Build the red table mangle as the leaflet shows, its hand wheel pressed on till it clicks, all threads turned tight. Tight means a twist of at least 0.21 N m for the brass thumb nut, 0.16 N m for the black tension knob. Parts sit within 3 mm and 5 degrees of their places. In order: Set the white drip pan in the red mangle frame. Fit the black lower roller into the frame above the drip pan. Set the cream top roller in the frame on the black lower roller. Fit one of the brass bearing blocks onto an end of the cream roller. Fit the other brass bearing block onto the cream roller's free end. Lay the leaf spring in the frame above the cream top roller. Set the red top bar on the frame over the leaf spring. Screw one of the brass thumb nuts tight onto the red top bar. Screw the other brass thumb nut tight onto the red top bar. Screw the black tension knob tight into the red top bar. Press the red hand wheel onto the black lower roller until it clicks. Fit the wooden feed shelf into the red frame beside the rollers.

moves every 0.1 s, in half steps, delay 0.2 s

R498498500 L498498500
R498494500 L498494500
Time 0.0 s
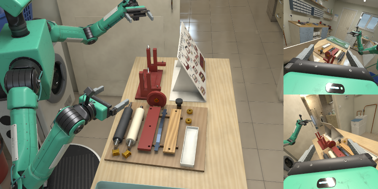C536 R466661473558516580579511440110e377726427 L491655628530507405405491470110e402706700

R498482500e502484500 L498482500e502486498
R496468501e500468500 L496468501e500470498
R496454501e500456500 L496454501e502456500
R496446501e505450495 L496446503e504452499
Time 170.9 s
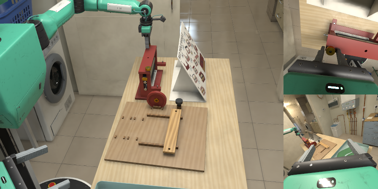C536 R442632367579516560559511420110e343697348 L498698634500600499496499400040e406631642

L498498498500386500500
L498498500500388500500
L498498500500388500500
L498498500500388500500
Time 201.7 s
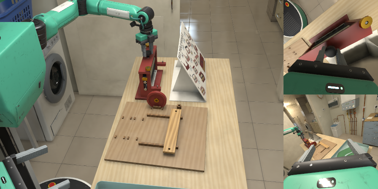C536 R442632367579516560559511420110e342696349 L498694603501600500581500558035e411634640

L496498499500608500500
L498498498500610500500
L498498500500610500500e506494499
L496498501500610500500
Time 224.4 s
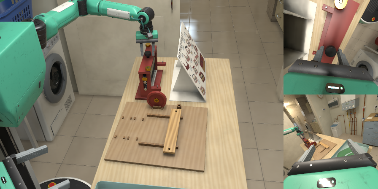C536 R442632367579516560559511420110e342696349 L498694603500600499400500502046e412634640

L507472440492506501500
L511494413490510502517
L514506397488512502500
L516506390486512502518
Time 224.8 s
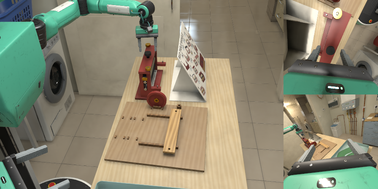C536 R442632367579516560559511420110e342696349 L498686596500600496400500504067e414634639

L513506389484510500500e556508469
L514508391484510500508
L512510393486510500500
L513520397486510500500
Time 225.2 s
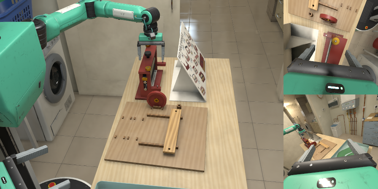C536 R442632367579516560559511420110e342696349 L502687574498599487401499512102e425636633

L511540413488508500500
L508562434492508499500
L502572463494504499500
L500572484
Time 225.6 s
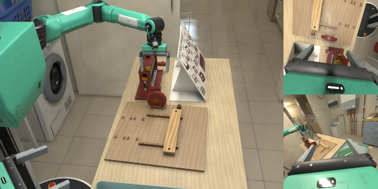C536 R442632367579516560559511420110e342696349 L505692553496597478402500519110e436640626

L498560498498500500500
L498544500
L498530500
L498524500
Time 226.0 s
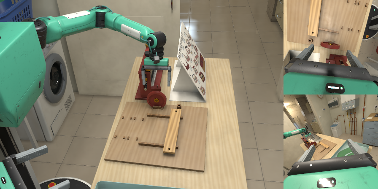C536 R442632367579516560559511420110e342696349 L506707548495597476402500521110e438646623

L498516502
L498510502
L498508502
L498506500
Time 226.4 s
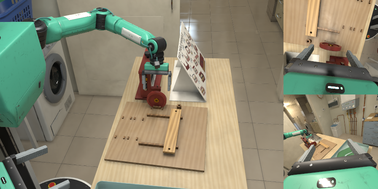C536 R442632367579516560559511420110e342696349 L506712547495597475402500521110e439648623

L498504500
hold
hold
hold
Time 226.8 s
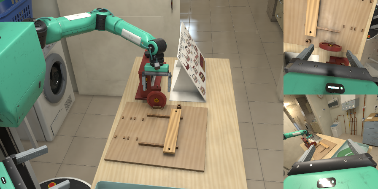C536 R442632367579516560559511420110e342696349 L506714547495597475402501521110e439649622

L496514501e504498497
L496534501
L498552500502500500500
L496560501
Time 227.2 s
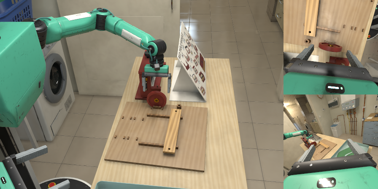C536 R442632367579516560559511420110e342696349 L505716548495597475402500521110e439649622

L498552500
L498536500
L498516500
hold
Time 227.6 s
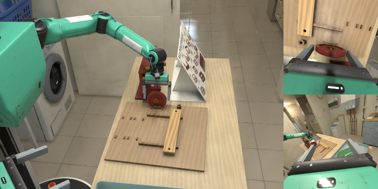C536 R442632367579516560559511420110e342696349 L506728547495597476402500521110e439652621

hold
L498498500500502500478
hold
hold
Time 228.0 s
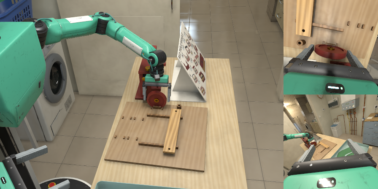C536 R442632367579516560559511420110e342696349 L505729547495597476402500521109e439653620

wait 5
L498498502
hold
hold
L498480502
L498458502
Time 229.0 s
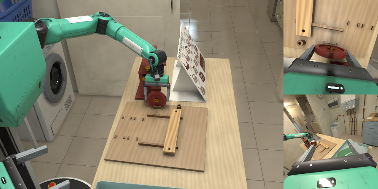C536 R442632367579516560559511420110e342696349 L505729547495597476402500522099e440653620

L500426500
L498404500
L500388498
L498386500
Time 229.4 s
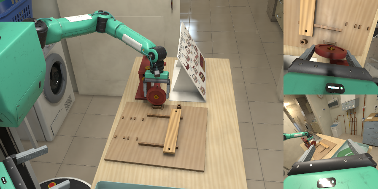C536 R442632367579516560559511420110e342696349 L505721548495597476402500522099e439651622

L501384506498498500500
L500386512e501460506
L503392532500500498500e494458511
L506404554
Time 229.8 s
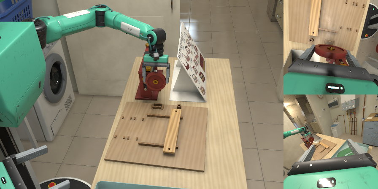C536 R442632367579516560559511420110e342696349 L506695548495597476402500521099e438641624

L510428579500498498500
L513450597499498496500
L515472609499498494500
L515484611
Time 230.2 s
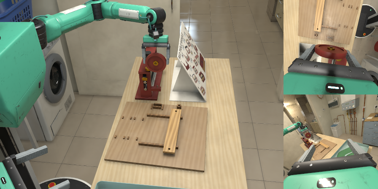C536 R442632367579516560559511420110e342696349 L507679558497597476402502521099e434636628

L515492613499498496500
L515492611499500494500
L513492613
L511492614501498496500
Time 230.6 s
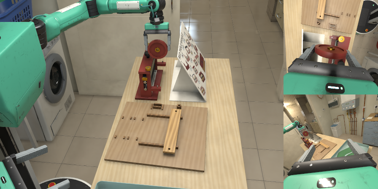C536 R442632367579516560559511420110e342696349 L511675581500597475402505520099e426635633

L509496614501498496500
L505498613499498494500e481488511
L499504611499498494500e479494509
L491510611e479498509
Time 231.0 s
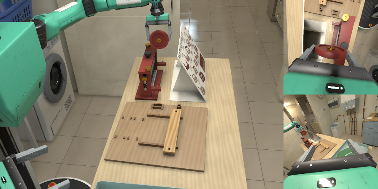C536 R442632367579516560559511420110e342696349 L514674605503597475402508519099e421634636

L480520608501498496500
L476522607
L471536600499498496500
L471554589499500496500
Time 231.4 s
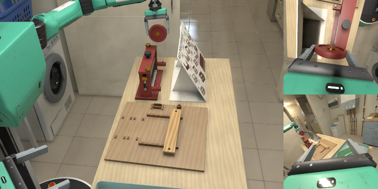C536 R442632367579516560559511420110e342696349 L513677629507596474402512518099e416633638

L476574568501500496500
L483590547
L490602526
L495604509
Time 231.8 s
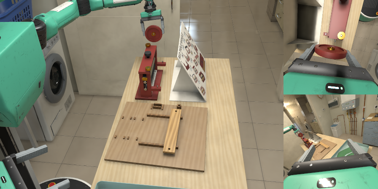C536 R442632367579516560559511420110e342696349 L507689647509596473403514518099e411634640

L496600503
L496588499
L496568499
L496550499
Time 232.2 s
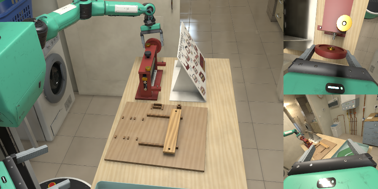C536 R442632367579516560559511420110e342696349 L507711651510596474403514517099e414640639

L498534498
L498524500
L498516498
L498510498
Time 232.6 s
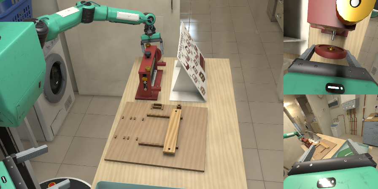C536 R442632367579516560559511420110e342696349 L506724651510596474403515517099e416644637

L498506498
L498502498
L498500498
hold
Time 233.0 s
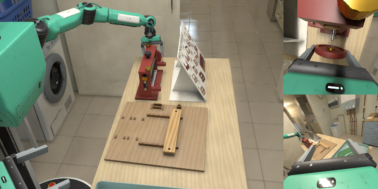C536 R442632367579516560559511420110e342696349 L507727651510596474403515517099e417645637

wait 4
L498494498
hold
L498494498
hold
hold
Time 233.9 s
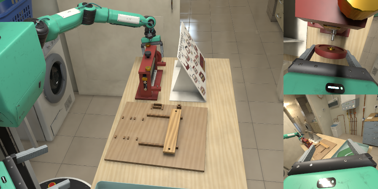C536 R442632367579516560559511420110e342696349 L507728651510596474403515517099e417645637

hold
L497496494
L496496488e502494502
L496496486e502492502
L496494486
L496496486
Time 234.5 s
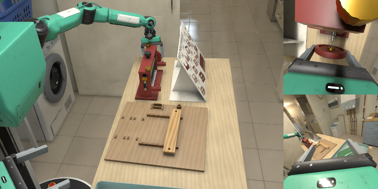C536 R442632367579516560559511420110e342696349 L506728650510596474403514517099e417645637

L496498486
L498496486
L496496488
L496496488
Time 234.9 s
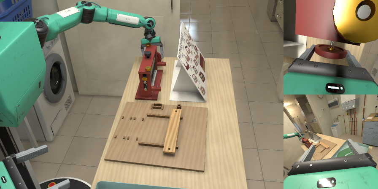C536 R442632367579516560559511420110e342696349 L506728647510596474403515517099e416644637

L496496488
L496496488
L496496486
L494496487
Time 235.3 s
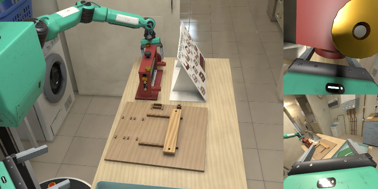C536 R442632367579516560559511420110e342696349 L506728645510596474403515517099e415643638

L494496489
L496496488
L496496488
L497496490
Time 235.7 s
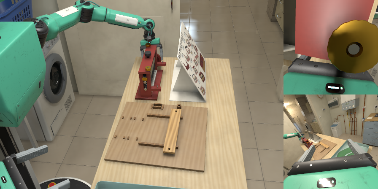C536 R442632367579516560559511420110e342696349 L505728642510596474403515517099e414643638

hold
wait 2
L498496498
L497496494
hold
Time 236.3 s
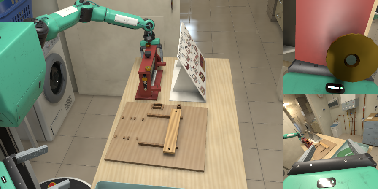C536 R442632367579516560559511420110e342696349 L505728641510596474403515517099e413642639

L497496492
L497496490
L496494488
L496494486
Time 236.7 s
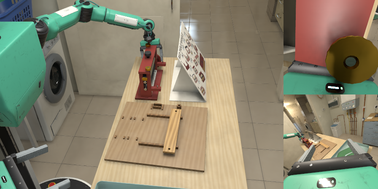C536 R442632368579516560559511420110e342696349 L505728641510596474403515517099e413642639

L496494484498500500500
L495494483
L495496481
L495496479
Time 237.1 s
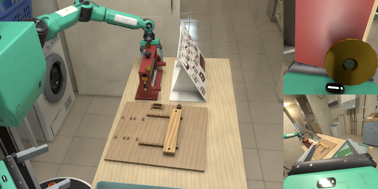C536 R442632368579516560559511420110e342696349 L505728641510596475402515517099e412642639

L494496477
L494496475
L494496475
L494496473
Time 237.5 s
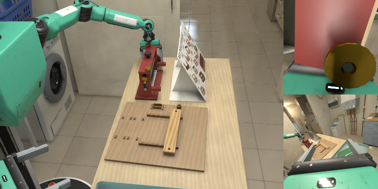C536 R442632368579516560559511420110e342696350 L505728640511596475402515516100e412641639

L494496473
hold
hold
hold
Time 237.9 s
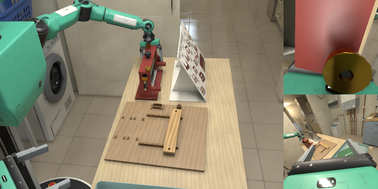C536 R442632368579516560559511420110e342696350 L504728639510596476402515516099e412641640

L497496482
L498496488
L499496492
L499498496496502501511
L499498496
hold
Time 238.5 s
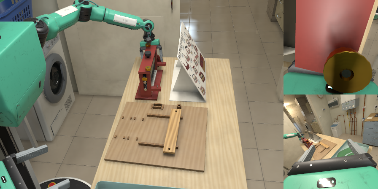C536 R442632367579516560559511420110e342696349 L504728639510596475402514516099e412642639

hold
hold
hold
hold
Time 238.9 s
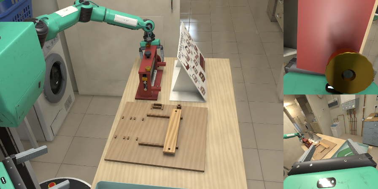C536 R442632367579516560559511420110e342696349 L505728639510596473403515517110e413642639

hold
L498496500
L500496510
L501498520
L502498528
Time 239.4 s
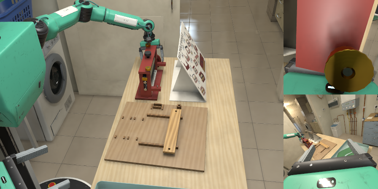C536 R442632367579516560559511420110e342696349 L505728639510596473403515517110e413642639

L505498530
L504498528
L501498522
L500498512
